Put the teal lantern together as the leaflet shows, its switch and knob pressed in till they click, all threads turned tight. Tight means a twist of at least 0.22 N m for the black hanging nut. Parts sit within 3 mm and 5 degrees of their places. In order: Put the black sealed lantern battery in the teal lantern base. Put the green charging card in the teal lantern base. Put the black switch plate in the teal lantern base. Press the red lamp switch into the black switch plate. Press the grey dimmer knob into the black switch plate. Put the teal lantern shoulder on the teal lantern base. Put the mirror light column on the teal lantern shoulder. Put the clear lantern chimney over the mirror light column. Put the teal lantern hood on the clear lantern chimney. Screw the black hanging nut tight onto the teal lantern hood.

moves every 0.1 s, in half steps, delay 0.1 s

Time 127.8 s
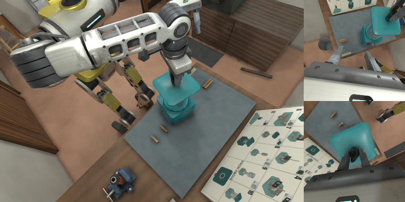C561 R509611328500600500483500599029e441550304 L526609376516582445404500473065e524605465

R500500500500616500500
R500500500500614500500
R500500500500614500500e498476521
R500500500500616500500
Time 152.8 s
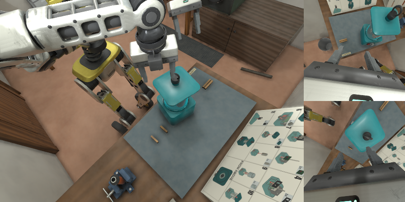C561 R490595317501600500600499509070e420536299 L526609376516582445404500473065e524605465

R453492473
R470496484
R486498492
hold
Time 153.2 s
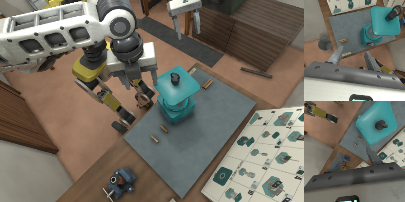C561 R483594313501600500600499509070e412536295 L526609376516582445404500473065e524605465

hold
hold
hold
hold
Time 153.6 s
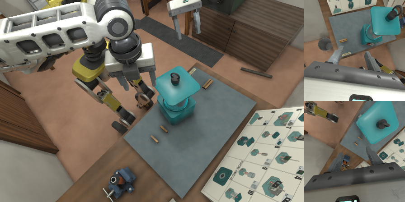C561 R482594313501600499600499509070e412536296 L526609376516582445404500473065e524605465

hold
hold
hold
hold
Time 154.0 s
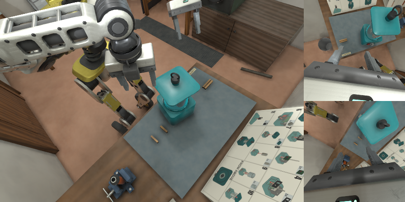C561 R482594313501600499600499509070e412536296 L526609376516582445404500473065e524605465

done
